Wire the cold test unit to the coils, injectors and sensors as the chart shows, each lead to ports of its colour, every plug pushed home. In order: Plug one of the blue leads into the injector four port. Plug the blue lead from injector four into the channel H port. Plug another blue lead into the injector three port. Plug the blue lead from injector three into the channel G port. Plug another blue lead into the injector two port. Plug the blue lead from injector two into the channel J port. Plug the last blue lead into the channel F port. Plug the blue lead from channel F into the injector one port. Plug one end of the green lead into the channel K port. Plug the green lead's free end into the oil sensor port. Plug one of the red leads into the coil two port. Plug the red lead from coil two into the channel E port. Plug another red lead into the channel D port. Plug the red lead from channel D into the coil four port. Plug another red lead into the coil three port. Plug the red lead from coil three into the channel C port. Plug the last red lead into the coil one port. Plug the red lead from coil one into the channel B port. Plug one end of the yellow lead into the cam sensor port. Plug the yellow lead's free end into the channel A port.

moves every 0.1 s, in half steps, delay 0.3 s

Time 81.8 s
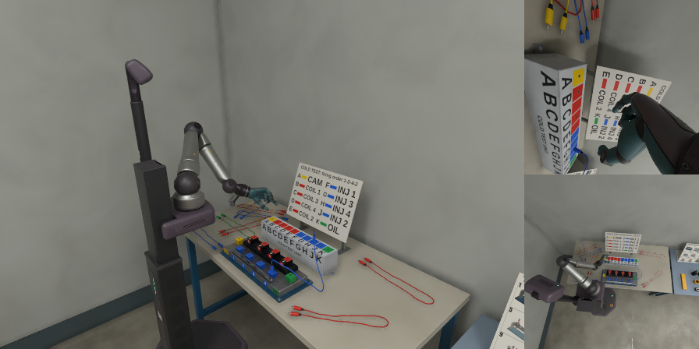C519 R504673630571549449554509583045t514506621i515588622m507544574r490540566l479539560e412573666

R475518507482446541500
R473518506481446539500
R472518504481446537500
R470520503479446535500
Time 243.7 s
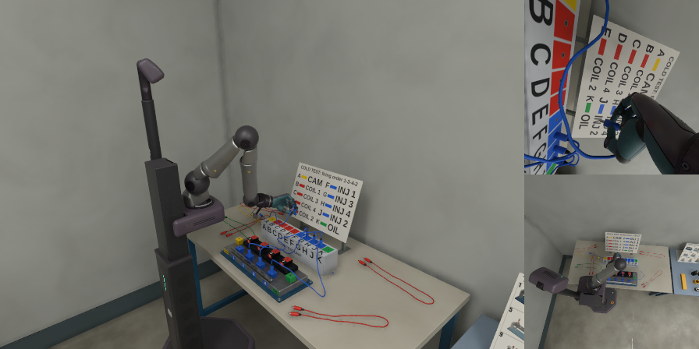C519 R536675607579540453554493584001t517535606i518557608m507545563r490543556l478542550e482571574

R515546484499518507500t503517490i504483489
R512538489497514506500t503513493i503487492m500500499
R511530494499510504500t502509496i502491495
R510524498
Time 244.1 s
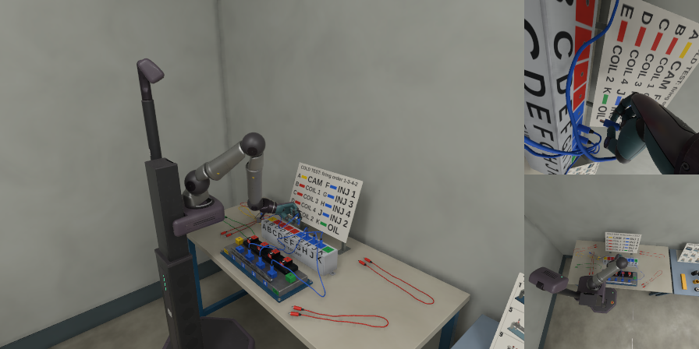C519 R538683603570543443564497577001t517535606i518557608m507545563r490543556l478542550e487577574

R509518502500504503500
R506512503
R503506503
hold
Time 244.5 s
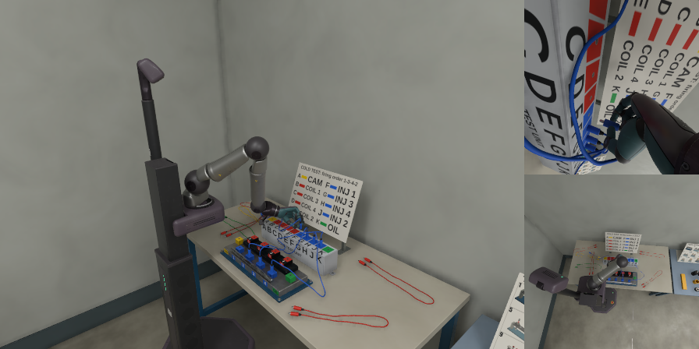C519 R540689602565545439568500573001t517535606i519557608m507545562r490543556l478542550e491582576

hold
hold
hold
hold
R497498500
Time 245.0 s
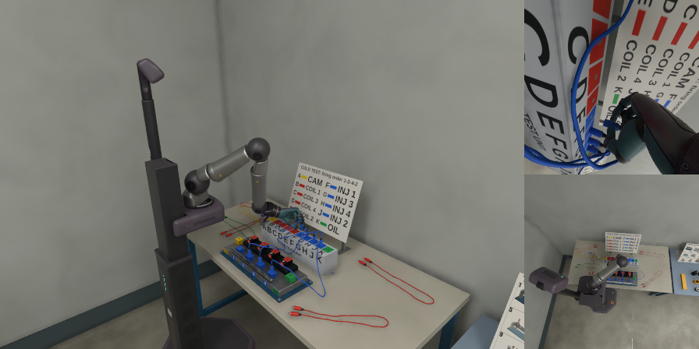C519 R541690602565545439569500573001t517535606i519557608m507545562r490543556l478542550e491583577

R496498502
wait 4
R497508500
R496518502
R496522502e512528495
R497520500
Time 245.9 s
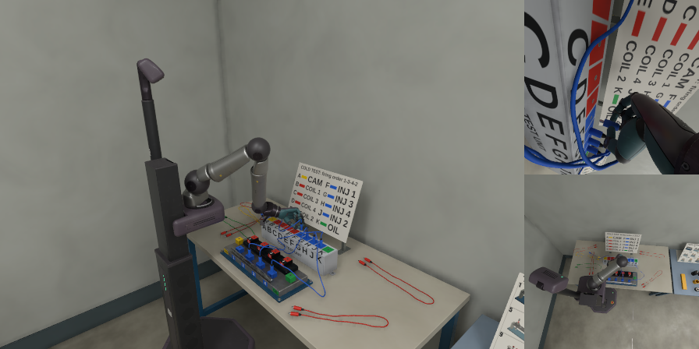C519 R541690602565545439569500573001t517535606i519557608m507545562r490543556l478542550e492583577

R497516497
R497512497500500497500
R496510499498500493500
R494506500498500487500
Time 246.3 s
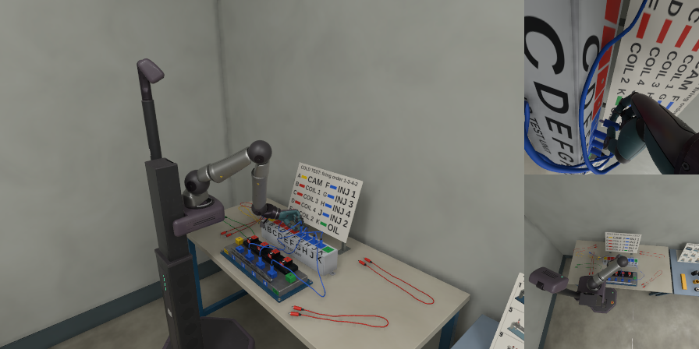C519 R541693603565545438569500573001t517535606i519557608m507545562r490543556l478542550e493586577

R493508499501500484500
R493510499504500487500t502511495i501489494m500500501
R493514496506500490500t503513493i502487492
R494516497t503515492i503485491
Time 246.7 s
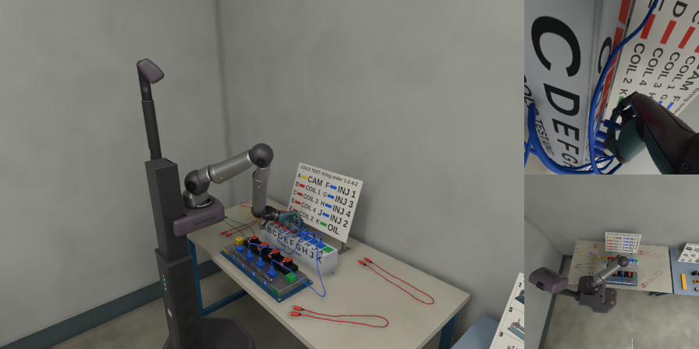C519 R540694602567542438569498573001t517535606i519558608m507545562r490543556l478542550e496591577

R496518496504500496500t504517491i503484490
R497518497t505518490i503482488
R498518496t505519489i503481487
R498516496t506519489
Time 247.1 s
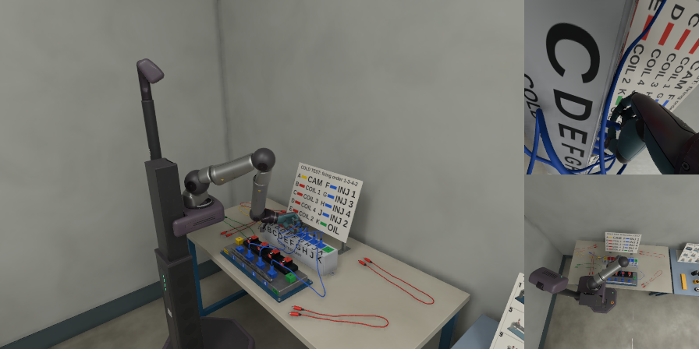C519 R540695602569540439568492573001t515535606i519558608m507545563r490543556l478542550e497595576

hold
hold
hold
R499502499495500506500t504510495i502490494
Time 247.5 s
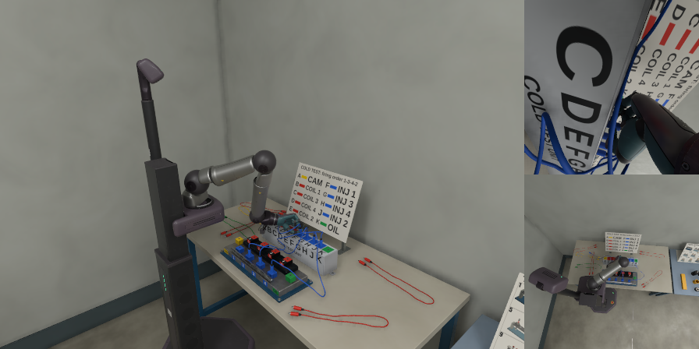C519 R540697602569539440568490572001t514536606i518558608m507545563r490543556l478542550e498597576

R499496501492500509500t500500501i500499500
R499496501492500509500t500498500i500502500
R499496501t500495501i500504500
Rt500491500i499510499m500499503r500499502l500499501
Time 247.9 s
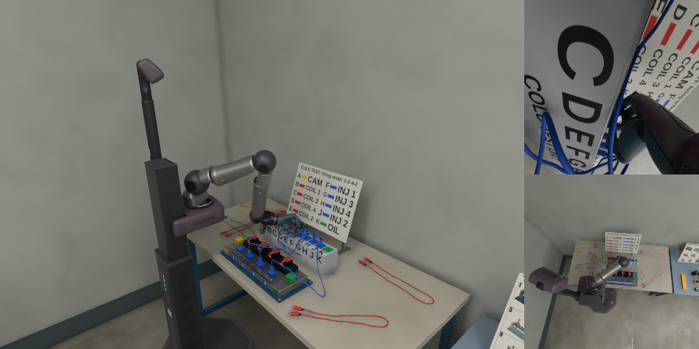C519 R540697602569540439568492573001t515535606i519558608m507545563r490543556l478542550e498596576

Rt501491501i498510499m500499507r500496504l500499503
R493496505t502496500i499505500m500498507r500499505l501498506
R489494509m500500506r500499503
R480486517t502501500i500499500m500500504r499501505l501500502e500498503
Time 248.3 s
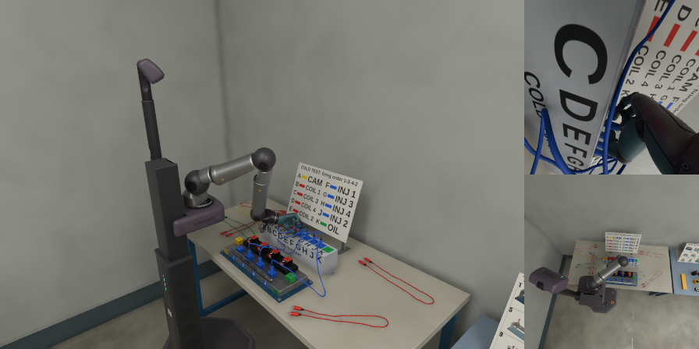C519 R540697602568540438569496573015t514526607i517568608m507544566r490541558l478541552e497594578

R474476523m500500503l500500502
R469458526501500501500
R469440526504500504500i500499500m500500501r500499503l500499503
R474422523508498509500t500503499i500497499r500499501e452410494
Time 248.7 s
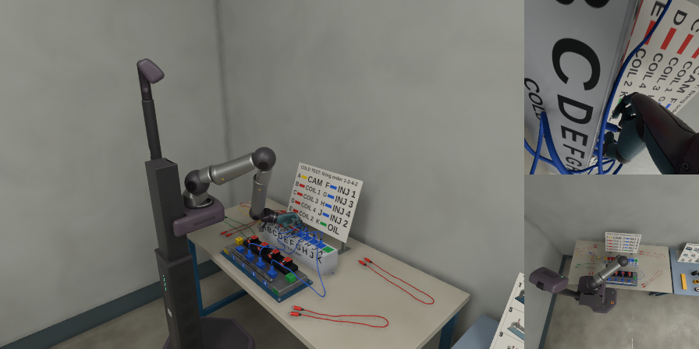C519 R538695605568540438569496573015t517526607i517568608m507544573r490541563l478540556e497593578

R480414520511496515500t500500499i500499500r500499501e428386484
R485414516514494523500t500502499i500498499e407374481
R487420518517496529500t500500501i500501500e394372486
R486428525520498531500e391380499
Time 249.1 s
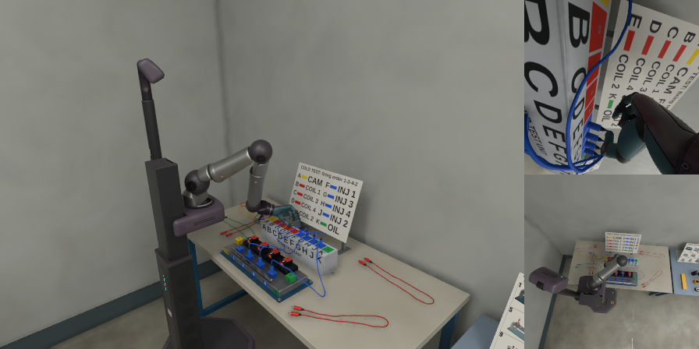C519 R534684609566545440568497573013t517527606i517566607m507543574r490540566l478539559e491581578

R484434534522504533500i500501500e393394515
R478442545522508533500
R475450555523514531500t500500499
R468460568524520530500
